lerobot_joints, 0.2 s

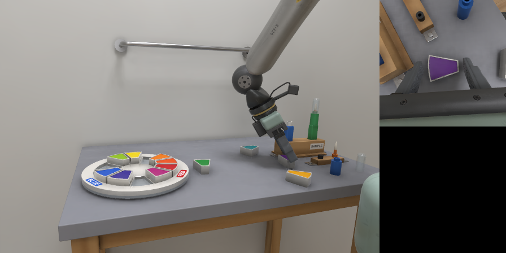R joints 5 50 22 105 131 -62 164, 488 -2 815, -22 -49 -85, -91 41 0, 64. Torso joints 521. Camera -70 452 1009, 94 -30 -19, -30 -95 2
{"j1.pos": 4.8, "j2.pos": 49.5, "j3.pos": 21.9, "j4.pos": 104.5, "j5.pos": 131.5, "j6.pos": -62.3, "j7.pos": 163.6, "grip.pos": 58, "t1.pos": 521.1}

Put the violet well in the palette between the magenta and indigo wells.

{"j1.pos": 4.6, "j2.pos": 50.3, "j3.pos": 21.6, "j4.pos": 104.4, "j5.pos": 131.1, "j6.pos": -61.7, "j7.pos": 164.1, "grip.pos": 58, "t1.pos": 521.1}
